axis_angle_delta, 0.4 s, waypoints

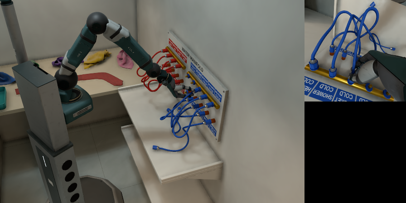R 513 -446 1107, 66 -75 -6, 6 13 -99, 11, tips 16 35 125, 21 59 124, 4 61 125. Base. Camera -603 -1246 2046, 58 56 -59, 70 -72 0

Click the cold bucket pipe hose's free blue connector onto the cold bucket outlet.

position: 0.0 0.0 0.0; gripper: 0.0; thumb: 0.3 3.6 -1.5; index: -0.1 -2.0 -0.9; middle: 0.1 -2.0 -1.1
base: 0.0 0.0 0.0
